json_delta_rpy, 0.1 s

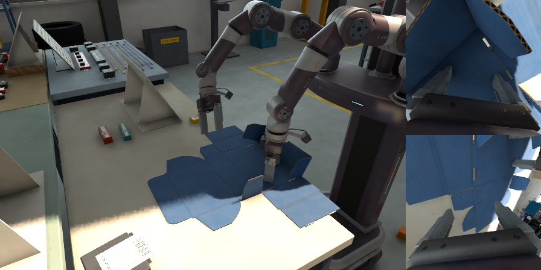R 588 -184 881, 23 58 -78, -16 82 56, 94. L 486 52 815, 0 0 -100, 77 63 0, 94. Base. Camera 1014 622 1404, -37 -77 -52, -89 45 -3

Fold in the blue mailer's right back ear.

{"right": {"position": {"x": 4.2, "y": -0.2, "z": -10.9}}}
